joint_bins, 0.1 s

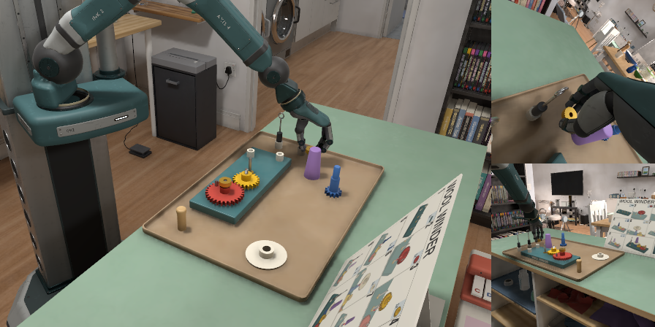R joints -48 42 94 7 1, 461 491 53, 0 0 -100, 67 74 1, 21, tips 15 27 124, 21 62 125, 4 64 125. Torso joints 569. Camera 1184 -315 640, -67 54 -52, 61 79 4

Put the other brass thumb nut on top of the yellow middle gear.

130 118 133 133 128 16 128 128 128 128 128 128 128 128 128 128
